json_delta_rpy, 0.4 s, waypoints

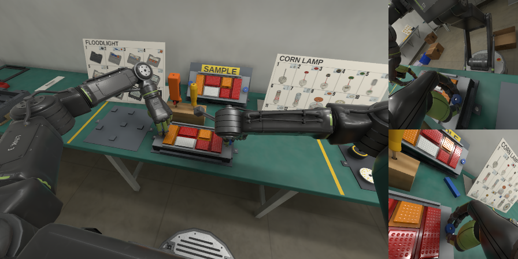R 470 -41 55, 0 0 -100, 91 -41 1, 16, tips 14 31 124, 24 63 125, 6 62 124, -10 43 56, -22 42 51. L 468 238 56, -1 -1 -100, 68 74 -1, 17, tips 14 -30 124, 24 -63 126, 6 -61 125, -10 -43 56, -22 -42 51. Base. Head 12 48. Camera 102 18 512, 65 14 -75, 21 -98 0

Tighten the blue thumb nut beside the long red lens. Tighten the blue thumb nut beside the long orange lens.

{"right": {"position": {"x": 1.4, "y": -0.1, "z": 4.3}, "rotation": {"roll": -0.1, "pitch": 0.2, "yaw": 11.1}, "grip": 0.19, "thumb": {"thumb_x": 0.1, "thumb_y": -2.1, "thumb_z": 0.0}, "index": {"index_x": 0.1, "index_y": 2.2, "index_z": 0.1}, "middle": {"middle_x": 0.1, "middle_y": 2.2, "middle_z": 0.1}, "ring": {"ring_x": 0.2, "ring_y": -0.1, "ring_z": -0.2}, "little": {"little_x": 0.6, "little_y": -0.4, "little_z": 0.4}}, "left": {"position": {"x": -1.8, "y": 1.6, "z": 5.2}, "rotation": {"roll": 0.5, "pitch": -0.3, "yaw": 10.9}, "grip": 0.19, "thumb": {"thumb_x": -0.1, "thumb_y": 2.2, "thumb_z": 0.1}, "index": {"index_x": -0.2, "index_y": -2.2, "index_z": 0.2}, "middle": {"middle_x": -0.2, "middle_y": -2.2, "middle_z": 0.3}, "ring": {"ring_x": -0.3, "ring_y": 0.3, "ring_z": -0.2}, "little": {"little_x": 0.5, "little_y": 0.1, "little_z": 0.2}}, "base": {"forward": 0.1, "left": 0.0, "turn_left": 0.0}}
